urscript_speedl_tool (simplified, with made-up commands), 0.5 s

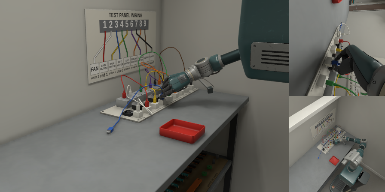R 91 349 1210, -64 65 41, -58 -7 -81, 5, tips 14 33 124, 16 61 127, 6 45 63, -10 43 56, -22 42 51. Base. Camera 399, 0 28 96, 100 -1 0

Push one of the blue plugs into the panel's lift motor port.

speedl(in_tool([-0.002, 0.000, -0.003, 0.00, 0.00, 0.00]), a=5)
rq_move(217)
set_thumb([0.002, -0.011, 0.000])
set_index([-0.002, 0.017, -0.001])
set_middle([0.000, -0.001, 0.007])
set_ring([0.000, -0.002, 0.008])
set_little([-0.001, -0.002, 0.006])
set_base([0.000, 0.000, 0.000])
